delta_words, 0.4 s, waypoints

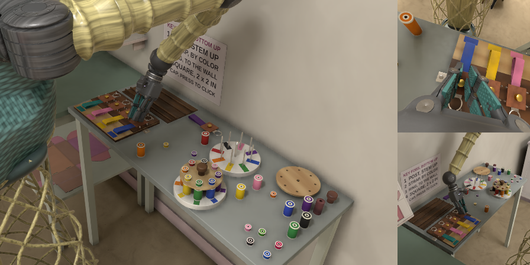R -170 854 1315, -36 86 -35, -68 0 73, 15. Base. Camera 905, 4 57 82, 100 -7 0

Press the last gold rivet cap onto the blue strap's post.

R up 1 open 15 B500500500
